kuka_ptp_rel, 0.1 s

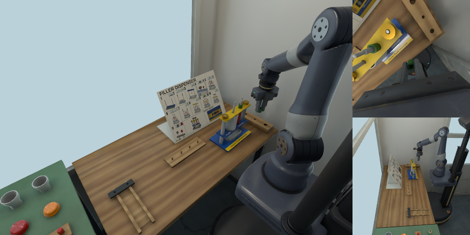R joints 38 13 111 -1 56 -14, 310 -198 207, 0 -1 -100, -41 -91 1, 19. Torso joints 527. Base. Camera -39 610 778, 62 -49 -62, -64 -77 -3

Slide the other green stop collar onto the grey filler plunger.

PTP_REL {A1 -2.95, A2 -1.23, A3 -1.52, A4 -0.01, A5 2.75, A6 2.95}
GRIP(14.6)
